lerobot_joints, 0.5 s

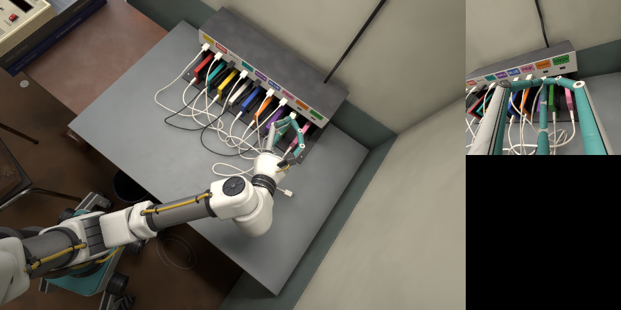R joints 11 -4 54 112 46 -65 86, 555 -554 148, 96 -10 -26, -26 -63 -74, 0, tips 0 -7 198, 6 3 198, -5 3 198. Torso joints 465. Base. Camera 180 -464 841, 32 3 -95, 33 -94 8
{"j1.pos": 10.8, "j2.pos": -4.0, "j3.pos": 54.3, "j4.pos": 111.8, "j5.pos": 46.5, "j6.pos": -64.8, "j7.pos": 86.0, "grip.pos": 0, "thumb_x.pos": 0.0, "thumb_y.pos": -6.9, "thumb_z.pos": 198.5, "index_x.pos": 6.0, "index_y.pos": 3.0, "index_z.pos": 198.0, "middle_x.pos": -5.1, "middle_y.pos": 3.1, "middle_z.pos": 198.2, "t1.pos": 464.9, "forward.pos": 0.0, "left.pos": 0.0, "turn_left.pos": 0.0}

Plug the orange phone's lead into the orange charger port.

{"j1.pos": 11.0, "j2.pos": -9.9, "j3.pos": 57.1, "j4.pos": 109.9, "j5.pos": 55.2, "j6.pos": -52.5, "j7.pos": 76.1, "grip.pos": 3, "thumb_x.pos": 0.0, "thumb_y.pos": 4.5, "thumb_z.pos": 193.9, "index_x.pos": -8.9, "index_y.pos": -5.4, "index_z.pos": 191.2, "middle_x.pos": 9.5, "middle_y.pos": -5.6, "middle_z.pos": 191.5, "t1.pos": 464.9, "forward.pos": 0.0, "left.pos": -0.1, "turn_left.pos": 0.0}
